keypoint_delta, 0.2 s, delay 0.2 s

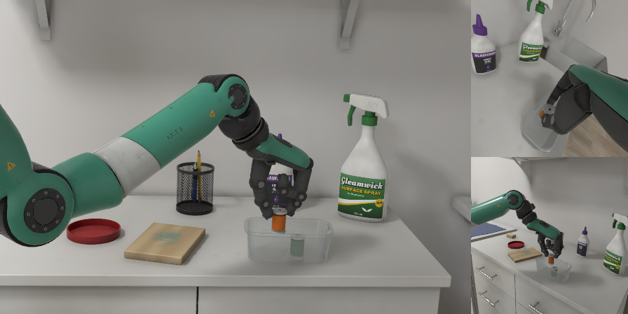R 97 413 1242, 0 98 18, 95 -5 31, 11, tips 22 36 152, 23 80 154, 9 56 78. Camera 1355, 1 25 97, 100 -4 0

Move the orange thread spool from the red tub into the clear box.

R500538500510499503489500496t501507498i501493498m500500500
